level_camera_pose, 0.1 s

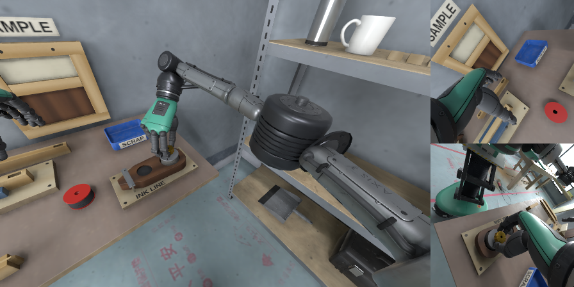R -114 315 342, -1 100 -1, -26 -1 -97, 23, tips 15 27 124, 24 66 125, 6 65 125, -10 43 56, -22 41 51. L -401 235 271, 0 100 0, 23 0 -97, 96, tips 15 12 123, 21 -106 124, 4 -106 125, -13 -107 122, -28 -104 102. Base. Camera 393, 5 64 77, 100 -7 0
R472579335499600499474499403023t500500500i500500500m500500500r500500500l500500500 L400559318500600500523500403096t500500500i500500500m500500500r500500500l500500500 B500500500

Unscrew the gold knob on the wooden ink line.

R472578335500600500473500404009t501506499i500496499m500497499
